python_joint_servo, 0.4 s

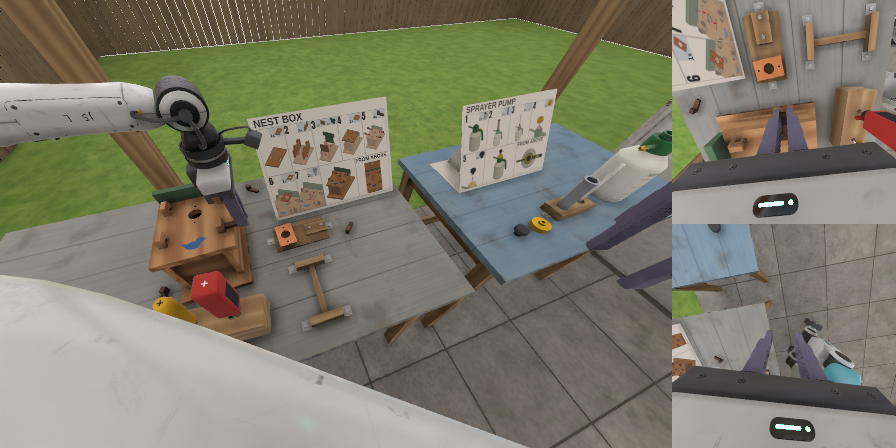R joints 131 59 -108 116 -63 98 127, 368 -264 327, 0 0 -100, -95 -32 0, 40. L joints 110 69 -116 114 -86 81 -10, 400 335 157, 0 -1 -100, -80 -60 1, 11. Torso joints 382. Base. Head 17 52. Camera 142 22 564, 59 18 -78, 29 -96 0
right.servo_j([2.293, 1.034, -1.880, 2.022, -1.105, 1.704, 2.212])
right.gripper.move(0.040)
left.servo_j([1.927, 1.212, -2.025, 1.998, -1.498, 1.408, -0.182])
left.gripper.move(0.011)
torso.move(0.382)
base.move(0.000, 0.000, 0.000)
head.move(0.299, 0.902)

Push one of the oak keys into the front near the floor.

left.servo_j([1.932, 1.250, -2.026, 2.017, -1.512, 1.420, -0.194])
left.gripper.move(0.000)
head.move(0.298, 0.902)
